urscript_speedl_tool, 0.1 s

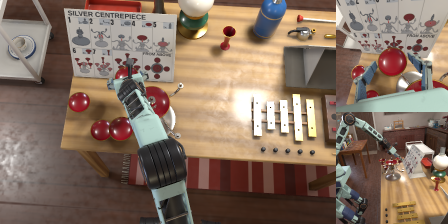R -145 1205 583, -16 79 59, 96 -2 28, 104. Base. Camera 1381, 0 94 35, 100 -1 0

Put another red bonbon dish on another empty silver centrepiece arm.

speedl(in_tool([0.013, -0.001, -0.084, 0.00, 0.00, 0.00]), a=5)
rq_move(62)
set_base([0.000, 0.000, 0.00])
